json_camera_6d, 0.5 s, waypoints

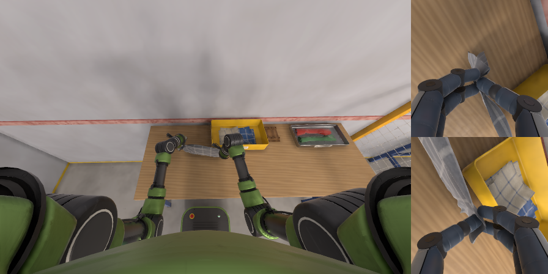R 118 85 903, 5 1 100, 42 -91 -1, 0, tips 0 -5 141, 12 6 144, -12 6 144. L -153 50 925, 5 23 97, 59 -79 15, 0, tips 0 5 141, 12 -8 144, -12 -6 144. Base. Head 0 58. Camera 978, 0 -53 -85
{"right": {"position": [0.118, 0.085, 0.903], "rotation": [-0.904, -0.425, 0.047, 0.425, -0.905, -0.009], "gripper": 0.000, "thumb": [0.000, -0.005, 0.141], "index": [0.012, 0.006, 0.144], "middle": [-0.012, 0.006, 0.144]}, "left": {"position": [-0.153, 0.050, 0.925], "rotation": [-0.807, -0.565, 0.172, 0.588, -0.794, 0.155], "gripper": 0.000, "thumb": [0.000, 0.005, 0.141], "index": [0.012, -0.008, 0.144], "middle": [-0.012, -0.006, 0.144]}, "base": [0.000, 0.000, 0.000], "head": [-0.001, 1.014]}

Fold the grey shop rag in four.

{"right": {"position": [0.117, 0.143, 0.926], "rotation": [-0.925, -0.378, 0.035, 0.379, -0.925, 0.017], "gripper": 0.000, "thumb": [0.000, 0.014, 0.130], "index": [0.012, -0.011, 0.136], "middle": [-0.012, -0.011, 0.135]}, "left": {"position": [-0.157, 0.122, 0.940], "rotation": [-0.813, -0.561, 0.153, 0.581, -0.798, 0.160], "gripper": 0.000, "thumb": [0.000, -0.014, 0.130], "index": [0.012, 0.010, 0.135], "middle": [-0.012, 0.009, 0.136]}, "base": [0.000, 0.000, 0.000], "head": [-0.001, 1.013]}
